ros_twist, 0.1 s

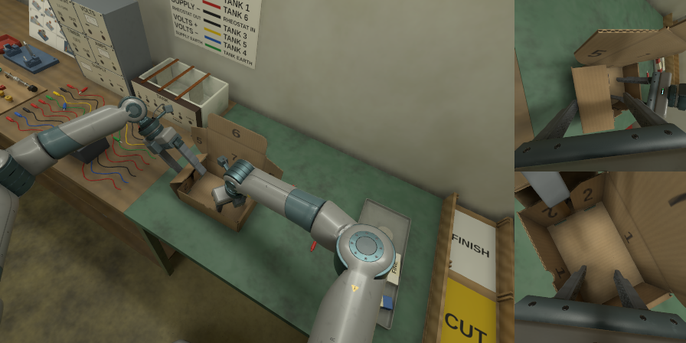R 664 63 877, 16 18 -97, 73 -68 -1, 66. L 686 215 959, 0 -63 -77, -10 -77 63, 109. Base. Camera 244 -118 1687, 59 14 -80, 36 -93 10

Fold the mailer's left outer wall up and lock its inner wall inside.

right_twist: {linear: {x: 0.000, y: 0.000, z: 0.000}, angular: {x: 0.00, y: 0.00, z: 0.00}}
right_gripper: {position: 0.066}
left_twist: {linear: {x: 0.001, y: -0.002, z: -0.015}, angular: {x: -0.34, y: 0.07, z: 0.00}}
left_gripper: {position: 0.090}
cmd_vel: {linear: {x: 0.000, y: 0.000}, angular: {z: 0.00}}
